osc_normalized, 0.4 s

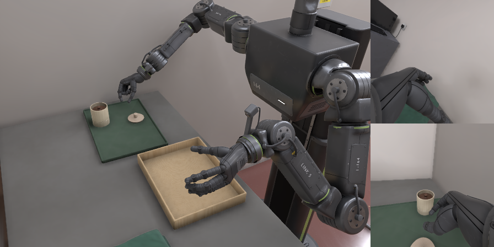R 448 -452 98, 41 42 -81, 78 -63 6, 9, tips 13 24 105, 13 54 105, 5 37 62, -8 34 56, -18 33 50. L 512 198 299, 80 -57 -19, -58 -82 5, 81, tips 13 10 103, 18 -89 104, 3 -89 105, -11 -90 102, -24 -88 86. Base. Camera 771 633 758, -40 -72 -57, -88 48 1

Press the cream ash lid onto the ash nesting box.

[-0.121, 0.055, -0.158, 0.011, 0.014, 0.071, 0.78, 0.000, 0.000, 0.000, 0.000, 0.000, 0.000, 0.000, 0.000, 0.000, 0.000, 0.000, 0.000, 0.000, 0.000, 0.000, 0.000, 0.000, 0.000, 0.000, 0.000, 0.000, -1.00, 0.000, 0.000, 0.000, 0.000, 0.000, 0.000, 0.000, 0.000, 0.000, 0.000, 0.000, 0.000, 0.000, 0.000, 0.000, 0.000, 0.000, 0.000]
